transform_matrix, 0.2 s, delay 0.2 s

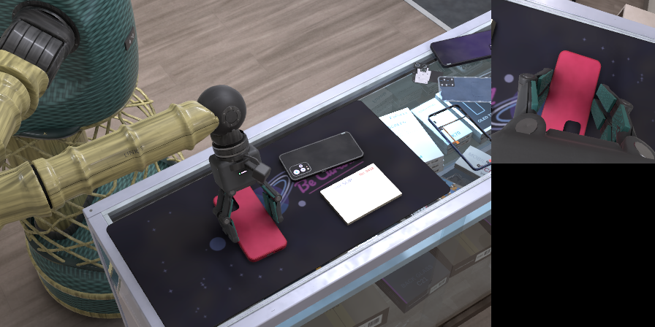R 614 -478 976, 27 -32 -91, -75 -66 1, 78. Camera 865 -1273 2146, -19 61 -77, 97 24 -6
matrix: 0.599 -0.755 0.266 0.614 -0.685 -0.656 -0.316 -0.478 0.413 0.007 -0.910 0.976; gripper: 0.078

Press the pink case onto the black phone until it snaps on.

matrix: 0.601 -0.754 0.264 0.615 -0.684 -0.656 -0.318 -0.477 0.414 0.010 -0.910 0.982; gripper: 0.069
